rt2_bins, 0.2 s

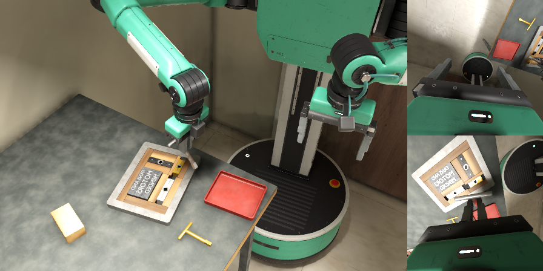R 571 -192 129, -4 -10 -99, -96 28 1, 10. L 587 152 297, 0 0 -100, 0 -100 0, 110. Camera 1234 162 929, -64 -29 -71, -41 91 -1

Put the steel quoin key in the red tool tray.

0 129 155 121 167 117 138 255 128 128 128 128 128 128 0
